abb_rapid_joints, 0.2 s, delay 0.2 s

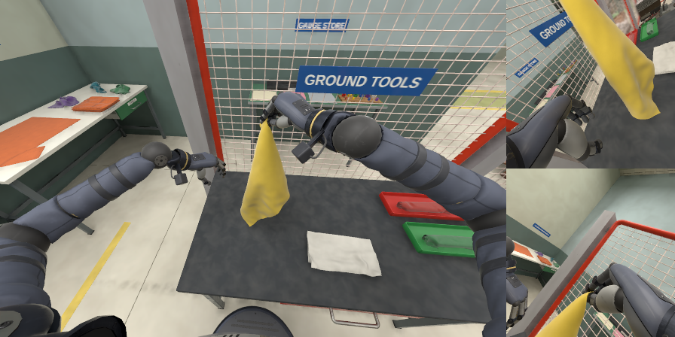R joints 73 42 -62 124 33 -45 52, 538 6 1348, 53 49 -69, 51 47 72, 0, tips 14 48 123, 22 53 126, 3 45 124, -12 47 122, -28 49 109. L joints 44 56 -47 110 74 -53 -8, 536 184 1106, 12 -13 -98, -65 74 -18, 40, tips 15 -19 125, 21 -74 126, 4 -74 125, -13 -75 121, -27 -77 109. Torso joints 864. Base. Head 5 45. Camera 131 7 1578, 70 6 -71, 9 -100 0
T_ROB_R: MoveAbsJ [73.4,41.8,-62.1,124.4,32.6,-45.1,51.7], vmax, fine, tool0;
T_ROB_R: g_MoveTo 0.0;
T_ROB_R: Set_thumb [13.8,47.5,123.4];
T_ROB_R: Set_index [22.4,53.0,126.3];
T_ROB_R: Set_middle [3.1,44.7,123.6];
T_ROB_R: Set_ring [-12.4,47.3,121.7];
T_ROB_R: Set_little [-27.9,49.3,109.3];
T_ROB_L: MoveAbsJ [44.4,55.9,-47.2,109.6,73.9,-53.0,-7.7], vmax, fine, tool0;
T_ROB_L: g_MoveTo 40.1;
T_ROB_L: Set_thumb [14.7,-19.3,124.5];
T_ROB_L: Set_index [21.0,-74.4,125.6];
T_ROB_L: Set_middle [4.0,-74.4,125.0];
T_ROB_L: Set_ring [-12.7,-75.3,121.4];
T_ROB_L: Set_little [-27.4,-76.9,109.0];
Set_torso [863.6];
Set_base [0.0,0.0,0.0];
Set_head [5.0,45.0];

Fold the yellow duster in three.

T_ROB_R: MoveAbsJ [73.5,41.7,-62.2,124.3,32.7,-44.9,51.6], vmax, fine, tool0;
T_ROB_R: Set_thumb [20.1,78.5,105.2];
T_ROB_R: Set_index [18.9,31.7,116.2];
T_ROB_R: Set_middle [5.1,37.9,119.9];
T_ROB_R: Set_ring [-12.4,48.0,121.7];
T_ROB_R: Set_little [-27.9,49.9,109.3];
T_ROB_L: g_MoveTo 40.0;
T_ROB_L: Set_thumb [14.5,-19.4,124.6];
T_ROB_L: Set_index [21.0,-74.7,125.9];
T_ROB_L: Set_middle [4.0,-74.2,125.0];
T_ROB_L: Set_ring [-12.7,-75.2,121.4];
T_ROB_L: Set_little [-28.0,-76.5,109.3];
